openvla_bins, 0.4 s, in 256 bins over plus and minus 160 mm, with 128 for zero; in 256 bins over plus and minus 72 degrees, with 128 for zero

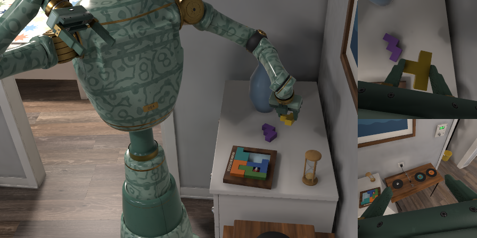R -209 -186 1095, 71 69 -15, -48 32 -82, 110. L 418 -15 1673, 29 52 81, 87 20 -44, 50. Base. Camera 1118, -7 -82 -57

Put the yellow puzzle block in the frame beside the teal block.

128 128 128 128 128 128 255 103 131 153 124 87 100 93 128 128 128
